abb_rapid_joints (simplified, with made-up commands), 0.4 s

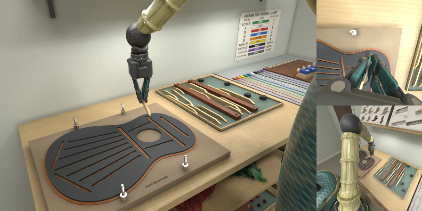R joints 147 -13 16 97 2 -48 46, 731 30 121, 0 0 -100, -45 -89 0, 6. Torso joints 492. Base. Camera 63 554 501, 66 -60 -45, -68 -73 -2
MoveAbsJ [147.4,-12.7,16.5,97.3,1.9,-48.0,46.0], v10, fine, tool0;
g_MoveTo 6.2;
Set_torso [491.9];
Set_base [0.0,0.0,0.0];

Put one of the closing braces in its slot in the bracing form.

MoveAbsJ [143.6,-13.5,25.2,90.7,-6.0,-51.3,60.8], v300, fine, tool0;
g_MoveTo 0.0;
Set_base [-0.1,0.0,0.0];
